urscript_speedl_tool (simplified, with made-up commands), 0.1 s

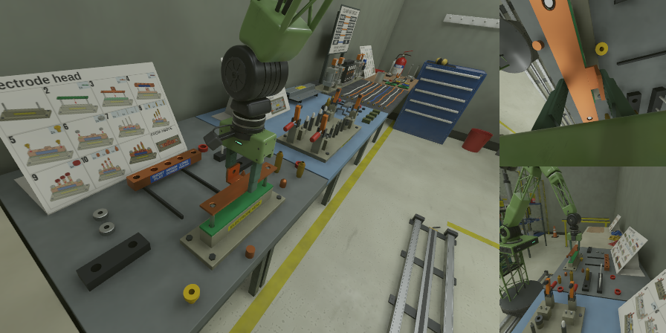R 19 334 435, 0 100 0, -79 0 61, 54. Base. Camera 446, 7 55 83, 99 -12 0

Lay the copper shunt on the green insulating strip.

speedl(in_tool([-0.004, 0.002, 0.001, 0.00, 0.00, 0.00]), a=5)
rq_move(147)
set_base([0.000, 0.000, 0.00])
